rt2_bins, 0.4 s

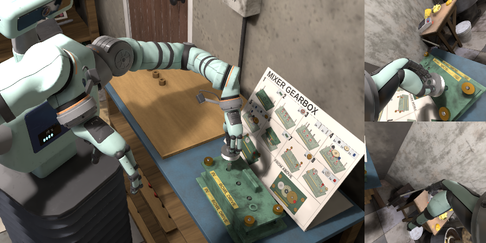R 432 -135 1312, 0 0 -100, 100 0 0, 81, tips 13 -10 103, 18 89 104, 3 90 105. L 416 312 1010, 0 1 -100, -81 58 0, 16, tips 13 -22 104, 20 -51 105, 5 -51 105. Base. Camera 817 -455 1848, -46 60 -65, 80 60 0

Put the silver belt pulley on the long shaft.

0 128 128 128 128 128 128 0 128 128 128 128 128 128 128 128 128 129 127 104 128 128 128 250 128 128 128 128 128 128 128 128 128 128 128 128
